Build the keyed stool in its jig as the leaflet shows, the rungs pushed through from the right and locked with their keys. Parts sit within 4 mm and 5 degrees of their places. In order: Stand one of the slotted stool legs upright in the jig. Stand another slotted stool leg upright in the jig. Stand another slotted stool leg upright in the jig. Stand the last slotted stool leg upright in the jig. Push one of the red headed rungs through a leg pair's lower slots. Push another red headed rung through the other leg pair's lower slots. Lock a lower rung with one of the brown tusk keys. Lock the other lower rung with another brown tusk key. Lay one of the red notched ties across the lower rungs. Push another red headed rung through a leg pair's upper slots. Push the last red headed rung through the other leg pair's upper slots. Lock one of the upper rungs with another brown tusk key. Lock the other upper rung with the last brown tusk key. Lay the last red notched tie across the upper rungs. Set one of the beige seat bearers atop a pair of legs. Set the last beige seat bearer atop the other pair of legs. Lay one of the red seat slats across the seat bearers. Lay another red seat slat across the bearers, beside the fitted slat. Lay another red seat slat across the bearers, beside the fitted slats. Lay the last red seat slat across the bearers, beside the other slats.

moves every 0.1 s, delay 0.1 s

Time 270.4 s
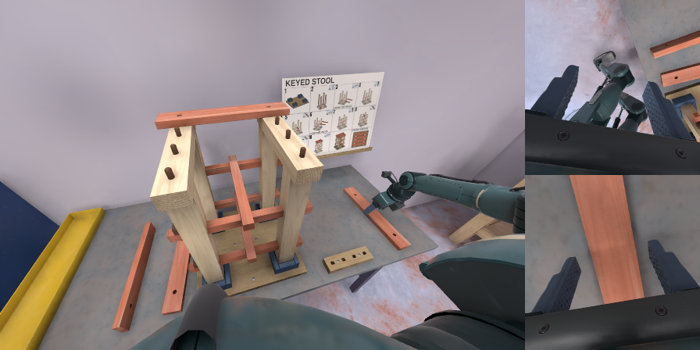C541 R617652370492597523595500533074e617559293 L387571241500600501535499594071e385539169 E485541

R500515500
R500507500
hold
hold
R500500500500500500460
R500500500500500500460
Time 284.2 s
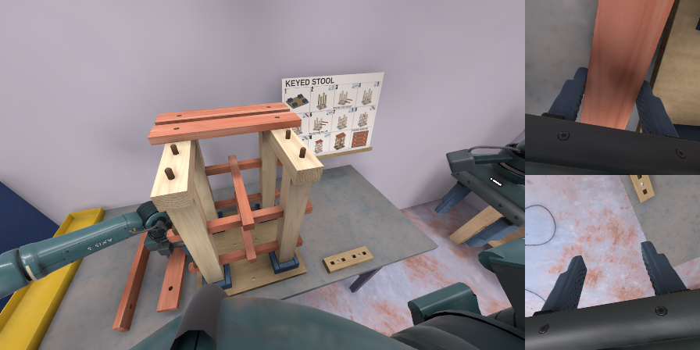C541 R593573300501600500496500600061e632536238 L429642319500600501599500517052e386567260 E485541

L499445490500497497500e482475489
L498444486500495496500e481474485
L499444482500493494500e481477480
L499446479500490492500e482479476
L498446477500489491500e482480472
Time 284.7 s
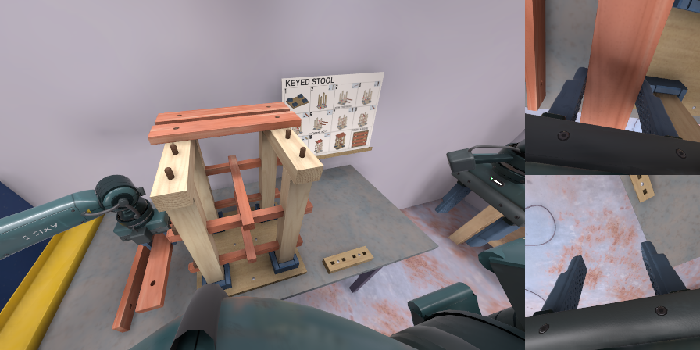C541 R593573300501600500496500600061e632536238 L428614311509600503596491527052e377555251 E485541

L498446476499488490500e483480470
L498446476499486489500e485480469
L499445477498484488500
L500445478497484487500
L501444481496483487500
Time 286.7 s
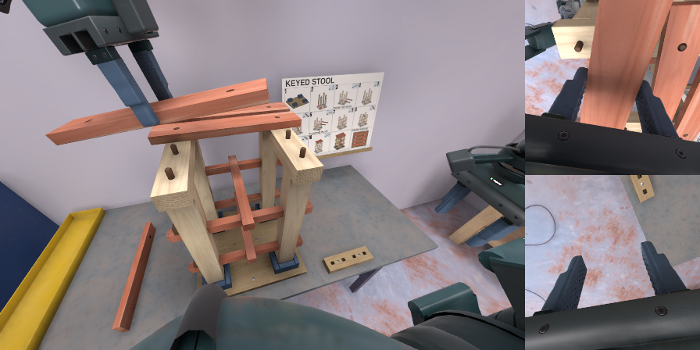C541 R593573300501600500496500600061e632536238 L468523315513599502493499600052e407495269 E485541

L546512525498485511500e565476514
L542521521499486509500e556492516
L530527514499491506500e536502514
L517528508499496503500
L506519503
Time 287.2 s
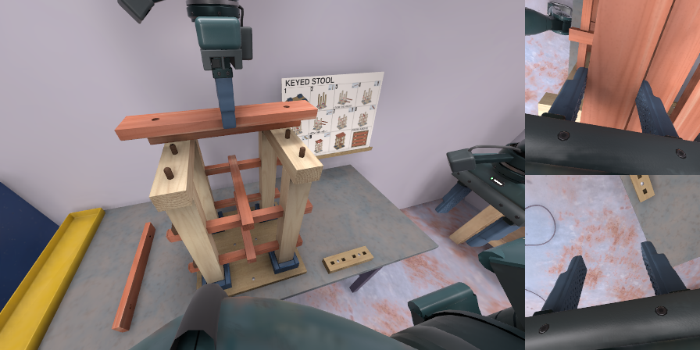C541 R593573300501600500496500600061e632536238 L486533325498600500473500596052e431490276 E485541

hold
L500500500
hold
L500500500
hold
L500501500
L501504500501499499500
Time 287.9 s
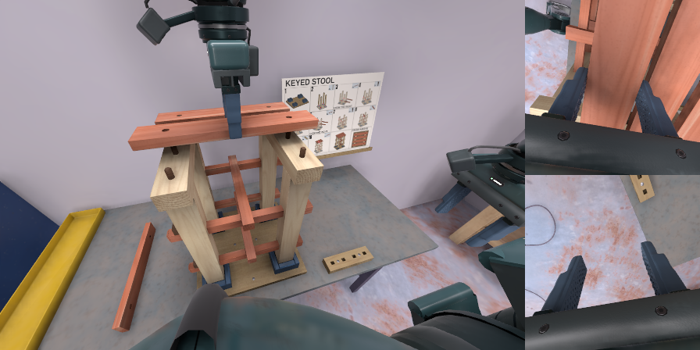C541 R593573300501600500496500600061e632536238 L486535325499600500473500596052e431491277 E485541

L502507500
L501509500
L500510500
L500512500
L500512500
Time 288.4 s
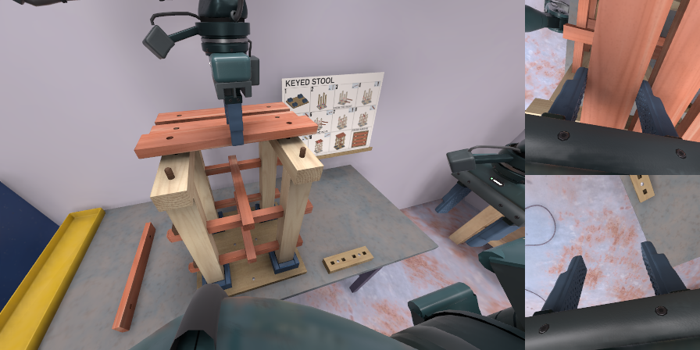C541 R593573300501600500496500600061e632536238 L487540325499600501472499596052e429492278 E485541

L500511500
L500508499
hold
hold
L500507500
hold
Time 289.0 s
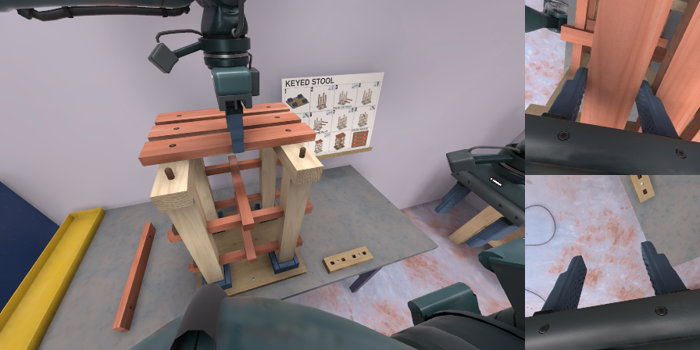C541 R593573300501600500496500600061e632536238 L487542325499600501472499596052e429493278 E485541

L500505500
L500502500
L500501500500500500510
L500501500500500500509
L500500500
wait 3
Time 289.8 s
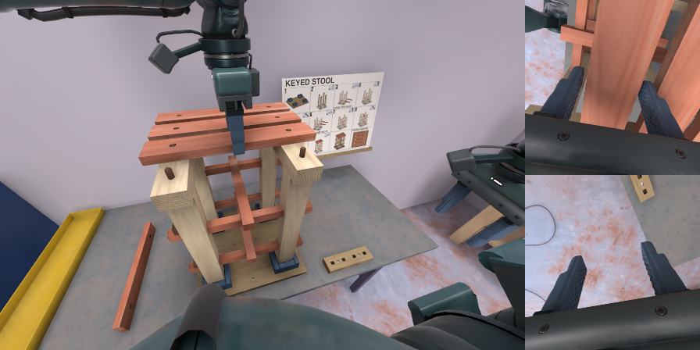C541 R593573300501600500496500600061e632536238 L487542325500600501472499596061e429493278 E485541

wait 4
L500485501
L500469500500501500500
L496459498500508501500
L490460496501516501480
L478469492502525500500
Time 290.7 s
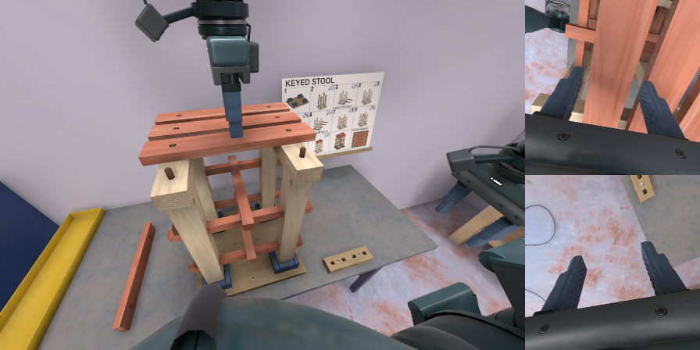C541 R593573300501600500496500600061e632536238 L486530325499600501479499598061e431489276 E485541

L466480487502531500500
L457492483501534501500
L455499482501534502500
L455505481502535502500
L455509481502535502500
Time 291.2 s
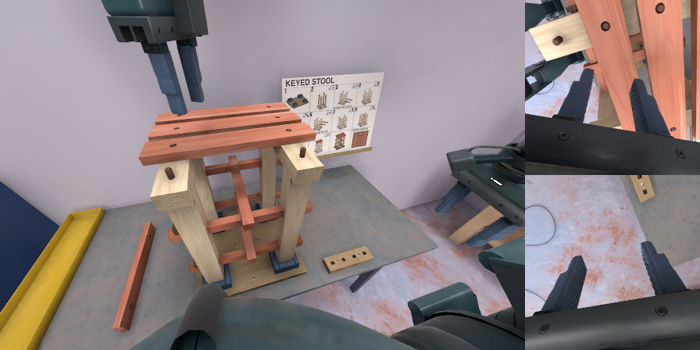C541 R593573300501600500496500600061e632536238 L467523317499600505536496593041e410492268 E485541

L456513481501534502500
L457516482501535502500
L460518483501535503500e463518475
L461521483501535503500e467515471
L464522484501534503500e469519473
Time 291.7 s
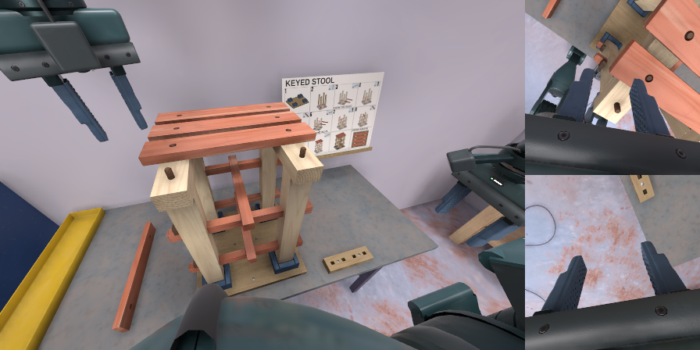C541 R593573299501600500496500600061e632536238 L445531307499600509584496555041e389501256 E485541

L466524485502534503500e471525476
L468525487502534503500e474526477
L470526488502535504500
L472527489501535504500
L474528491501534505500
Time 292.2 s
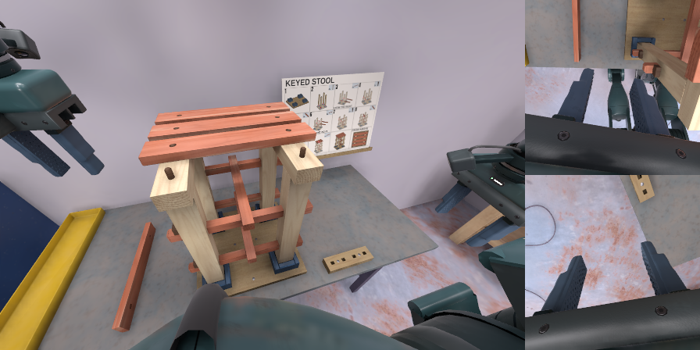C541 R593573300501600500496500600061e632536238 L428544300499599512600501496041e376515243 E485541

L476529492502534505500
L478530493502535505500
L479531494502535505500
L481530496502534505500
L483531498502534506500
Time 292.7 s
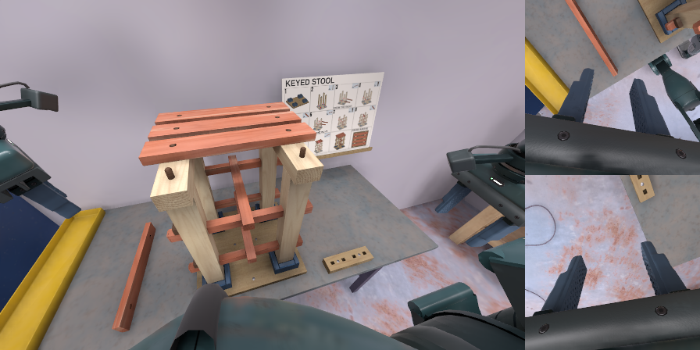C541 R593573300501600500496500600061e632536238 L416559296499599516579511439041e370527231 E485541

L484532499502534507500
L485532500501535507500
L486532501501534507500
L488533503502534507500
L489532504502534507500
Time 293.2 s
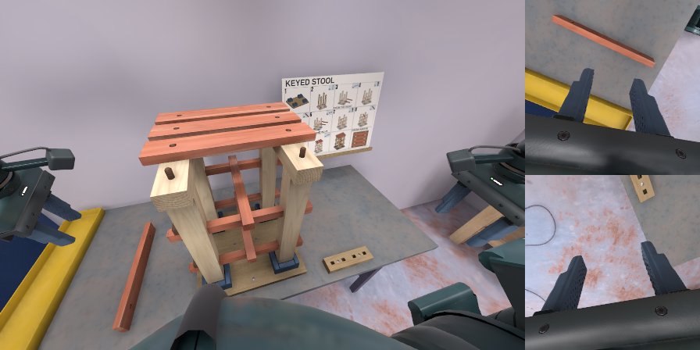C541 R593573300501600500496500600061e632536238 L408576296498598519528519406041e368535223 E485541

L490533506501535508500
L490533507502534509500
L491534508502533509500
L492534509501533509500e501505501
L493535511501534509500e500505507
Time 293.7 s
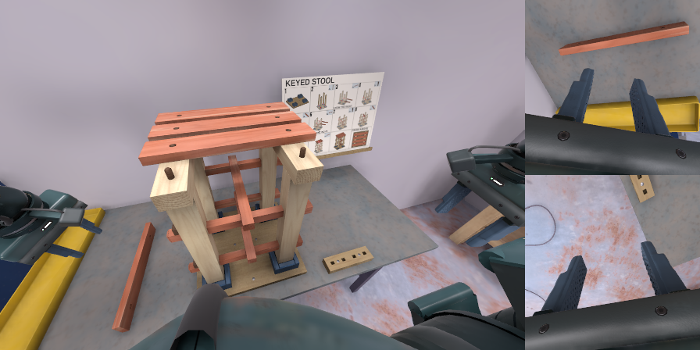C541 R593573300501600500496500600061e632536238 L403594299496597523466521408041e368539222 E485541

L493535513501534509500e501506508
L493537513501533510500e501508510
L494538513501533510500e501508511
L495543513501533510500e502508515
L495545513501532510500e503512516
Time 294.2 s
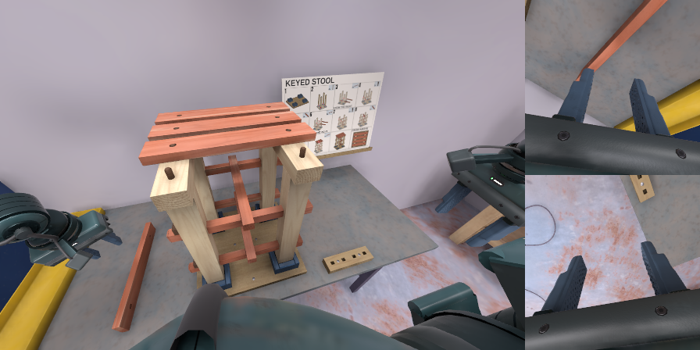C541 R593573300501600500496500600061e632536238 L399613306494596527417510445041e368543228 E485541

L496541509501526509500e503511514
L498534504500519507500
L500520502500511503500
hold
hold
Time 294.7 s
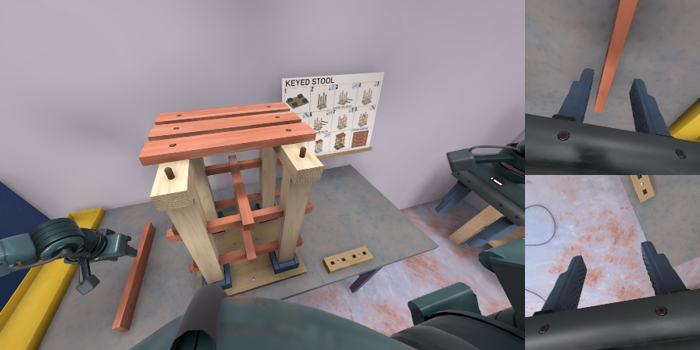C541 R593573300501600500496500600061e632536238 L398630310493595529403500478041e369547233 E485541

hold
hold
L499511500500499501500
L499522500500498502500
L500531500
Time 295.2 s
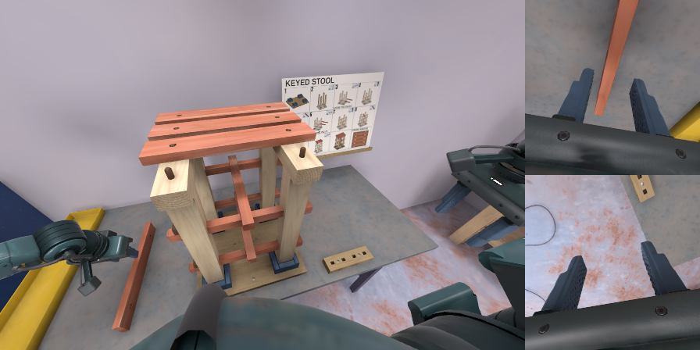C541 R593573300501600500496500600061e632536238 L398634310491595529403499476041e370549235 E485541

L500532501500499501500
L500531500
L500527500
L500521499
L500514500
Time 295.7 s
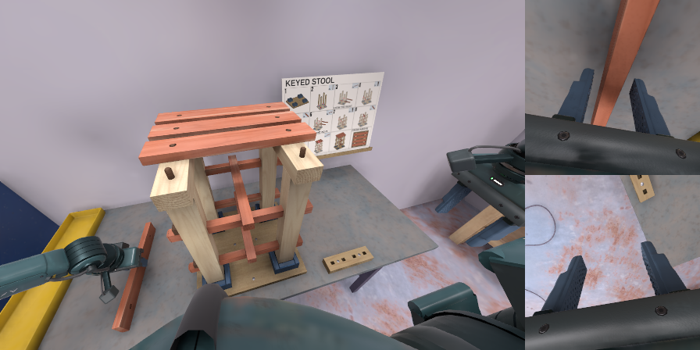C541 R593573300501600500496500600061e632536238 L398649310490595529403498475041e372555239 E485541

L500507500
hold
hold
L500500500500500500460
hold
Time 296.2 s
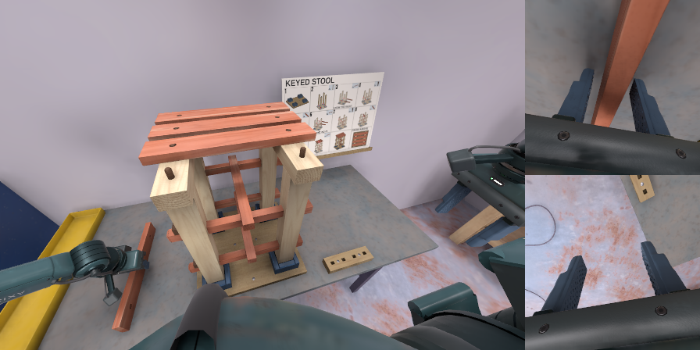C541 R593573300501600500496500600061e632536238 L398651310490595529403498475037e372556240 E485541

hold
hold
hold
hold
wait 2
L500488500
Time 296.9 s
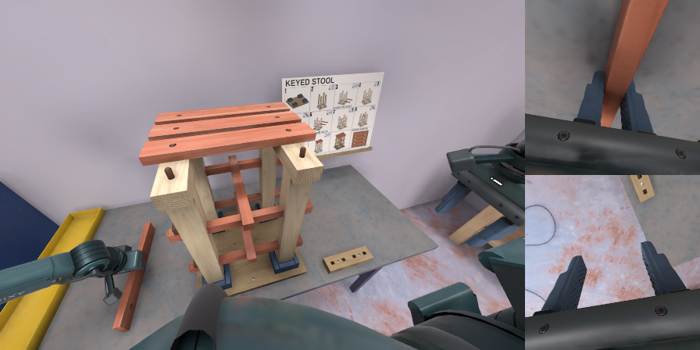C541 R593573300501600500496500600061e632536238 L398651310490595529403498475018e372556240 E485541

L500474500
L501461500500500499500
L502455497500498498500
L506448496503493494500
L510446494505487491500
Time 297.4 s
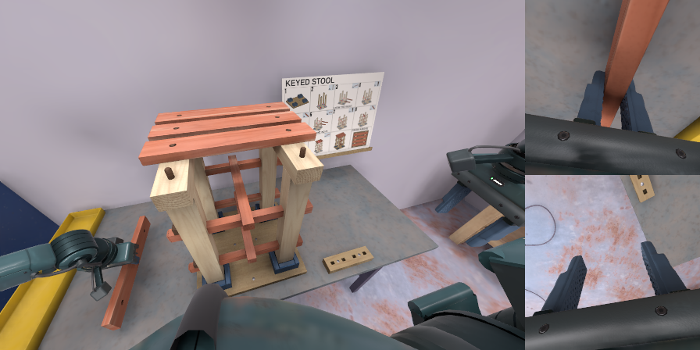C541 R593573300501600500496500600061e632536238 L398634309492595529404500473018e369549232 E485541

L511452494505486490500
L510465496504489492500e497489484
L507480499502494495500e498491492
hold
hold
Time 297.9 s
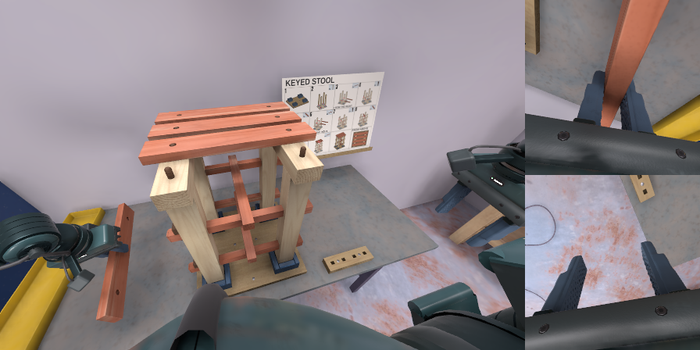C541 R593573300501600500496500600061e632536238 L403616307499594535411515457018e368544225 E485541

hold
hold
hold
B493499500
B482496500
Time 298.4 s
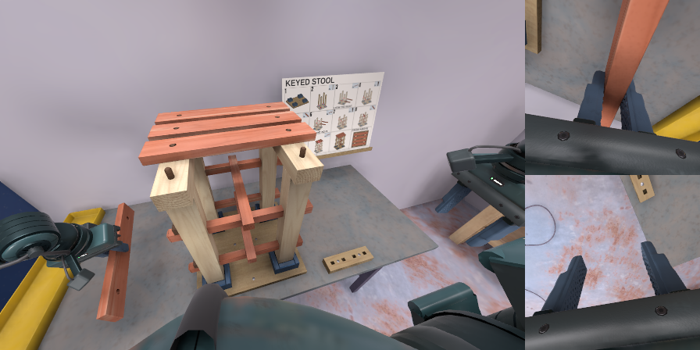C541 R593573299501600500496500600061e632536237 L403616307499594535411515457018e368544224 E485541

L500498498501499500500 B468494500
R501500497500500500500 B457491501
B447490501
R500500499 B440488501
B436488501
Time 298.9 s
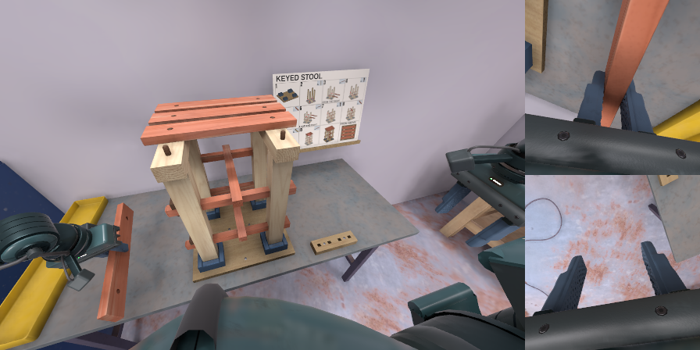C541 R593573299501600500496500600061e632536238 L403616307499594535411515457018e368544224 E485541

B434487501
B437488501
B442488501
L500500501 B449490501
B459492500
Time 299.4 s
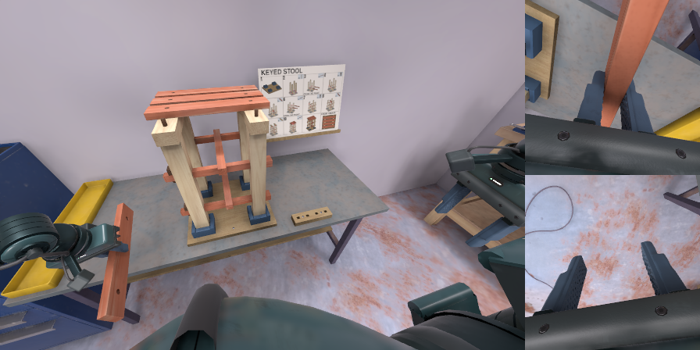C541 R593573300501600500496500600061e632536238 L403616307498593536411515457018e368544225 E485541

B471494500
B484497500
hold
hold
hold
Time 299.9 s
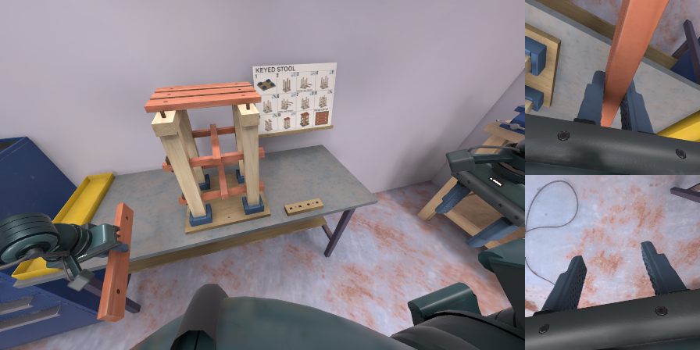C541 R593573299501600500496500600061e632536238 L403616307499594535411515457018e368544225 E485541

hold
hold
hold
hold
L507486500501495498500
L515472500501489495500
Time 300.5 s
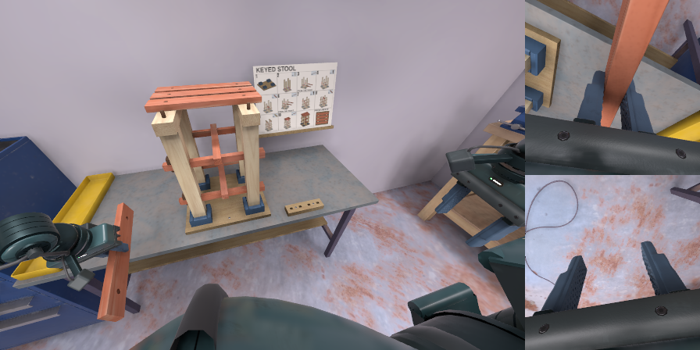C541 R593573299501600500496500600061e632536238 L403616307498594535411515456018e368543224 E485541

L522460502502484493500
L525456504504481493500
L526455506506478493500
L525457508507477494500
L524457510509476495500
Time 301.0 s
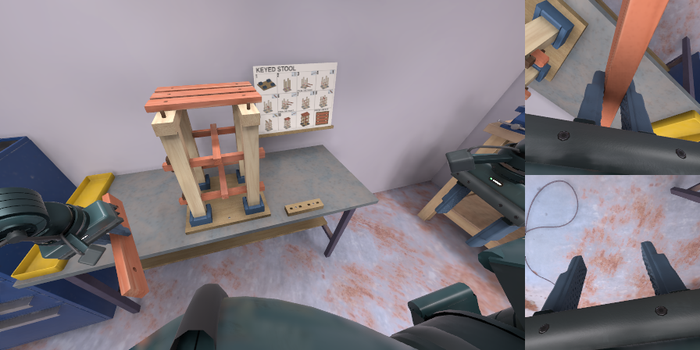C541 R593573299501600500496500600061e632536238 L415595309497591542433529431018e368540230 E485541

L525457511509476495500e507484530
L526456512510476495500
L527456513511477496500
L528454515512477496500
L528453517513478496500
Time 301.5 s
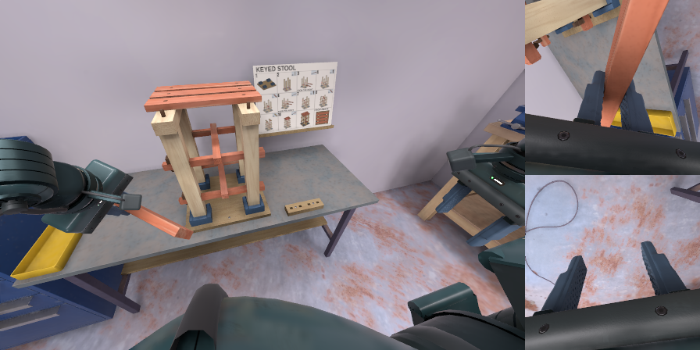C541 R593572299501600500496500600061e632536238 L428572315483583553469547417018e375530249 E485541

L529453520513479497500
L530454522514480498500
L530455524515481499500e541463538
L529456526516483500500e544452526
L529457529518486501500e548445516
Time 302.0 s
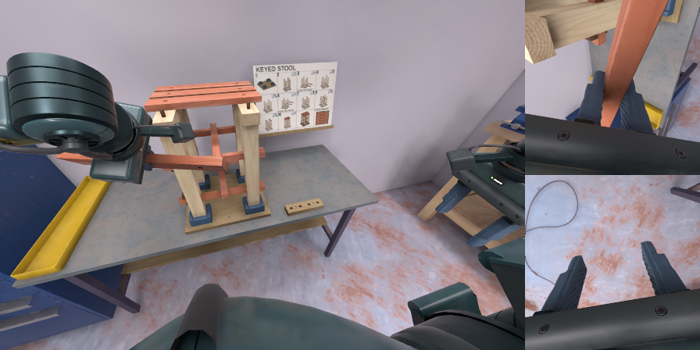C541 R593573299501600500496500600061e632536238 L443548326464569563501567426018e394512270 E485541

L529460532519488502500e550451511
L528462537521490504500e553459509
L527467542522492505500e552475512
L524474547524495506500e547490515
L520485549524498507500
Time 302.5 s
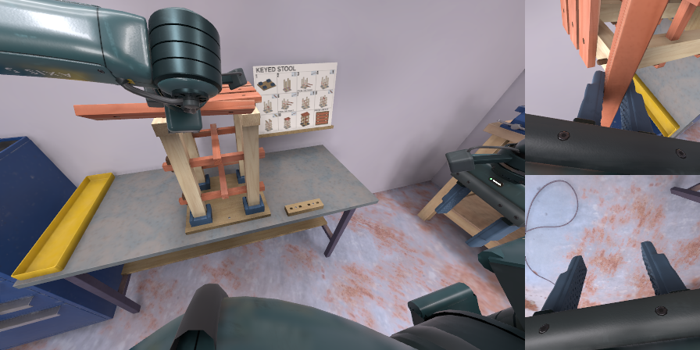C541 R593573299501600500496500600061e632536238 L457528345447541574508589456018e420495277 E485541

L514499548525500507500
L508510544525502506500
L503518531521502503500
L500519518516501500500e513515512
L499513508509500499500e508507506
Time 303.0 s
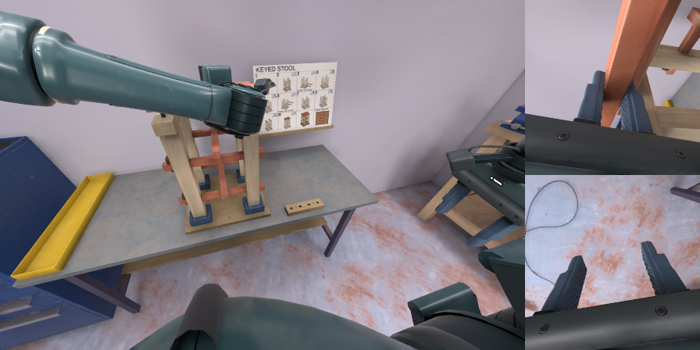C541 R593573299501600500496500600061e632536238 L462530365444503583499600496018e433503286 E485541

hold
L499502500
hold
hold
hold
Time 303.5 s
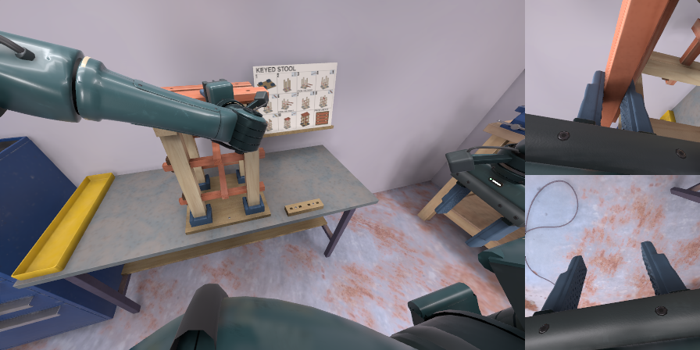C541 R593573299501600500496500600061e632536238 L462533367444499583500600501018e434504286 E485541

L499501497499501500500
L499503495499502500500
L499505495499502500500
L500506497
L500508499
L500509500
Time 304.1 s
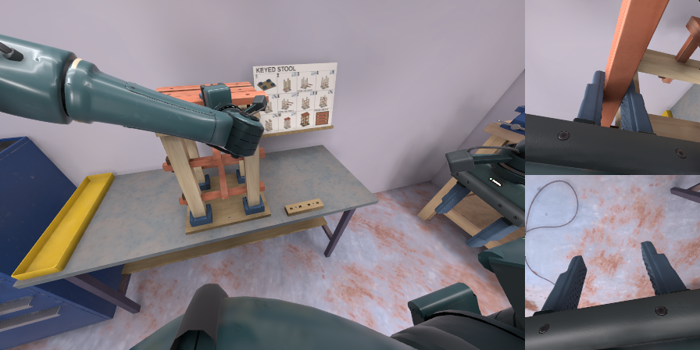C541 R593573299501600500496500600061e632536238 L462535365446500584500600499018e432505286 E485541

L500510500
L500515500
L500519500
L500523500
hold
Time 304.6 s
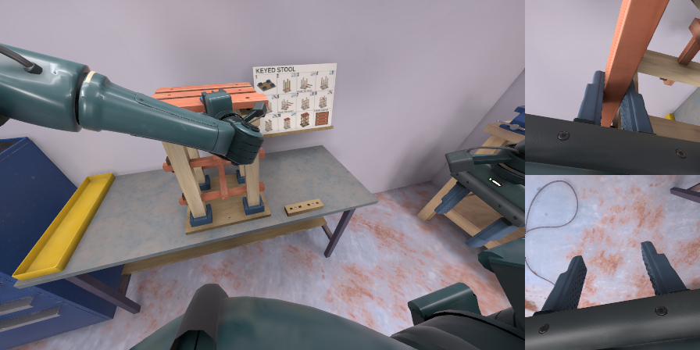C541 R593573300501600500496500600061e632536239 L462536366446494584498600505018e433506288 E485541

L500523501
hold
hold
L500518501
L500513501
L500507501
